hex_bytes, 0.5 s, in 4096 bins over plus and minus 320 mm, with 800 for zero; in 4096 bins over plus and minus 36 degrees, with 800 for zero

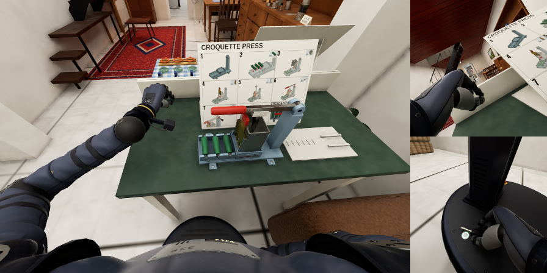R 177 928 -178, 12 86 -49, -97 0 -24, 7, tips 15 30 125, 15 61 126, 6 44 74, -10 40 66, -21 39 59. L -129 323 446, 26 65 71, -5 75 -66, 0, tips 14 -38 125, 18 -50 125, 7 -44 73, -10 -41 64, -22 -39 58. Base. Head -1 52. Camera 1206, 0 78 62, 100 0 0

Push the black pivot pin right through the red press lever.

800800800800800800FFF8088657D980D7A97DF8068017E08008007E48068077E8800800800800800800FFF800800800800800800800800800800800800800800800800800800800800
